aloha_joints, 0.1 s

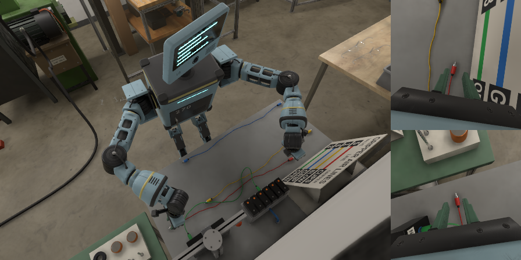R joints 120 40 -114 81 -97 85 -50, 575 -357 75, 2 -35 -94, -100 -3 -1, 32. L joints 112 40 -101 80 77 -93 131, 574 345 77, -1 34 -94, 100 1 0, 32. Torso joints 450. Base. Camera 881 -268 1119, -55 19 -81, 45 89 -10
[1.956, 0.700, -1.759, 1.394, 1.350, -1.626, 2.285, 0.29, 2.090, 0.694, -1.986, 1.407, -1.688, 1.491, -0.880, 0.29, 0.450, 0.000, 0.000, 0.000]

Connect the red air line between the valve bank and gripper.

[1.944, 0.699, -1.761, 1.394, 1.343, -1.615, 2.289, 0.29, 2.077, 0.692, -1.988, 1.402, -1.694, 1.479, -0.878, 0.29, 0.450, 0.000, 0.000, 0.000]
